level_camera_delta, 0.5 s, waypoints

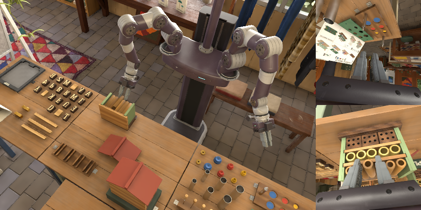R -145 1219 980, -28 79 -54, 89 0 -46, 33. L 618 1070 591, 26 65 -72, 94 -1 34, 14. Base. Camera 1352, 5 80 60, 100 -6 0

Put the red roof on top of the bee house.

R508501516500500500500 L500500500500500500500
